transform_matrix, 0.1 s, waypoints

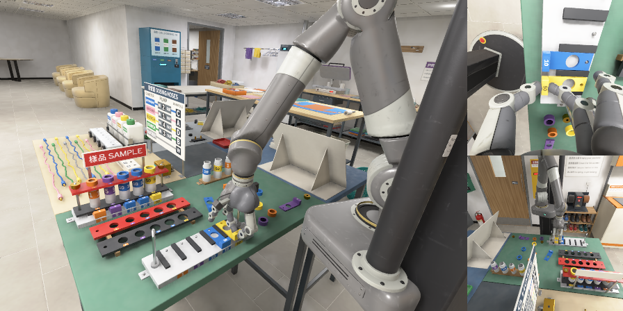R 287 286 852, 5 -3 -100, 94 35 3, 9, tips 0 -17 175, 30 99 175, 0 15 178, -30 99 175. Base. Camera -275 549 1347, 86 -35 -37, -35 -94 8
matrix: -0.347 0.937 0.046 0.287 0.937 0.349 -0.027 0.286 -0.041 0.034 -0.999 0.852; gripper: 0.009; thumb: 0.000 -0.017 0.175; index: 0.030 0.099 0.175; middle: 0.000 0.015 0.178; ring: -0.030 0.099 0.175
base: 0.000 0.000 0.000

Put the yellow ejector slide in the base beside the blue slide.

matrix: -0.347 0.937 0.044 0.287 0.938 0.347 -0.002 0.285 -0.018 0.041 -0.999 0.845; gripper: 0.000; thumb: 0.000 -0.008 0.172; index: 0.030 0.098 0.175; middle: 0.000 0.001 0.172; ring: -0.030 0.098 0.175
base: -0.001 0.000 0.000
